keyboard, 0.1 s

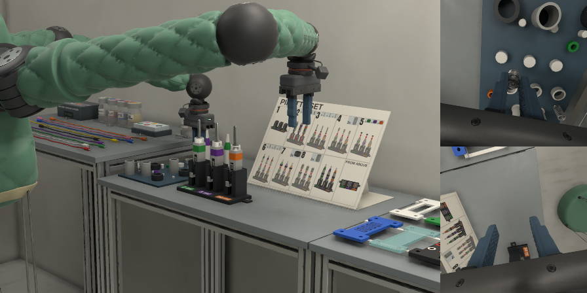R 203 317 1836, 0 100 0, -71 0 -70, 46. L -71 508 2404, 0 100 0, -65 0 76, 17. Camera 591, 0 20 98, 100 0 0

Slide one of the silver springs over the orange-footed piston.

L> d5 r16 s14 x16
